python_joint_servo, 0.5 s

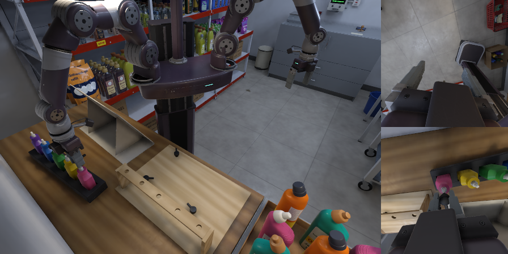R joints 57 22 51 79 1 28 -2, 266 -506 180, 0 1 -100, -83 -55 -1, 24. L joints 60 15 25 104 0 36 -60, 239 499 295, 0 0 -100, 0 -100 0, 94. Torso joints 905. Base. Camera 889 -309 762, -72 29 -64, 36 93 1
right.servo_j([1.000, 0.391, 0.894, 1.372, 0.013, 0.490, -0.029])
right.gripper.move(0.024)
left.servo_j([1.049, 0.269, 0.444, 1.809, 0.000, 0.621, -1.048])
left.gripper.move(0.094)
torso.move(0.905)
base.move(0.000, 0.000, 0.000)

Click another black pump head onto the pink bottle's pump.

right.servo_j([0.995, 0.408, 0.893, 1.360, -0.006, 0.487, -0.006])
right.gripper.move(0.000)
